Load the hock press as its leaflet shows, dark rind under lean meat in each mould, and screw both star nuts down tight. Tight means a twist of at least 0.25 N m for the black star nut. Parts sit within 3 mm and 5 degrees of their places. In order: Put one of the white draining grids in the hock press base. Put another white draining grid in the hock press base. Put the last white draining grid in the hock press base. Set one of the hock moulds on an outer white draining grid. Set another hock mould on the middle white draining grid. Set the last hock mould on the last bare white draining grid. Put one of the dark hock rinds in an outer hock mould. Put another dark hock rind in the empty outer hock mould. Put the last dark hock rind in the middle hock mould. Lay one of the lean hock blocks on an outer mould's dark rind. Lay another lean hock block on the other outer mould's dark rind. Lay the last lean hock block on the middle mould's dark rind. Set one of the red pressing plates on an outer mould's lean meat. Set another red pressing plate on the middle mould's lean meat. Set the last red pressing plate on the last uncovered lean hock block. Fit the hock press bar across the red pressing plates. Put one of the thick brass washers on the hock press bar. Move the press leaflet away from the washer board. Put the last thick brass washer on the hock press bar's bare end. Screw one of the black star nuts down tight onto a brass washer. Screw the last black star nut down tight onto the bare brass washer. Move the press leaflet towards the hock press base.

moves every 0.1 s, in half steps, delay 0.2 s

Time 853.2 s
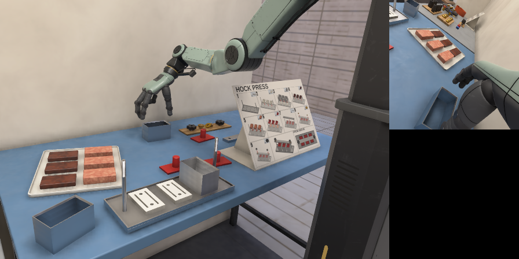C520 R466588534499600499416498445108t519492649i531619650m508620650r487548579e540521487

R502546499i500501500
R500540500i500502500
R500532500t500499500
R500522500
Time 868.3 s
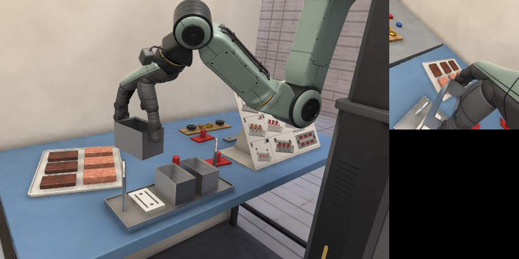C520 R473564410498600501430498571099t519498650i531617651m508615650r487552568e568545428

R505580504500508500500
R503566503
R504552501
R502540501
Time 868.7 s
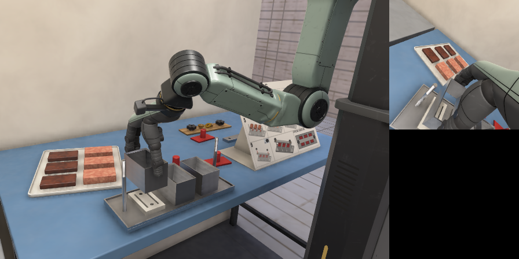C520 R475584412499600502438498578099t519498650i531617651m508615650r487552568e573545430

R500522500
R500506500
hold
hold
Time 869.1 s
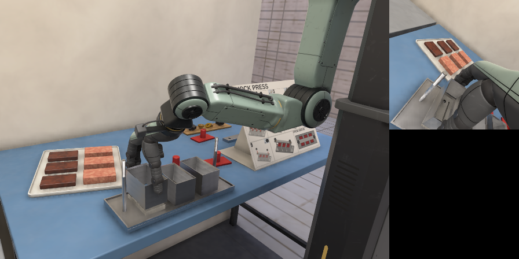C520 R475592412499600501438498578099t519498650i531617651m508615650r487552568e574545431

R503502497
R504506495501500502500
R501508496
R501510498
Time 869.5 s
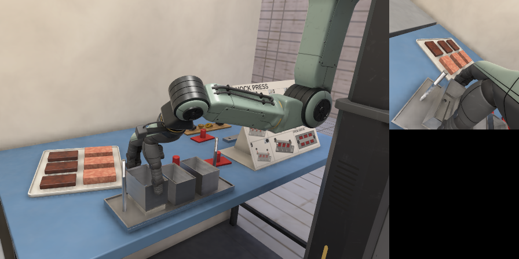C520 R476593411498600502438497578099t519498650i531617651m508615650r487552568e574545431

R500510500
R500510500
R502510501t500515501i499494501m500488500
R502508501
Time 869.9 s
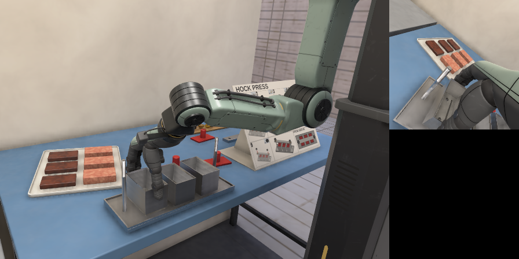C520 R476595411498600502438497578099t519498650i531617651m508615650r487552568e574545431

R500504500
hold
hold
hold
